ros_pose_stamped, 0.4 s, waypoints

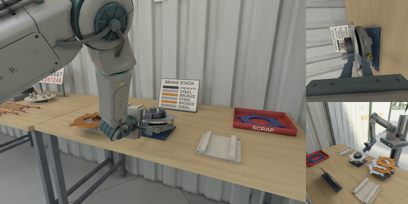R 662 267 91, 83 49 -28, -25 -13 -96, 22. Base. Camera 287 -326 370, 56 79 -27, 81 -58 -2
pose: {position: {x: 0.6617, y: 0.2666, z: 0.0907}, orientation: {x: -0.693, y: 0.401, z: -0.295, w: 0.521}}
gripper: {position: 0.0225}
base: {forward: 0.0000, left: 0.0000, turn_left: 0.000}

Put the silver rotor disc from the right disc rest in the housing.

pose: {position: {x: 0.6554, y: 0.2646, z: 0.0830}, orientation: {x: -0.729, y: 0.421, z: -0.266, w: 0.470}}
gripper: {position: 0.0217}
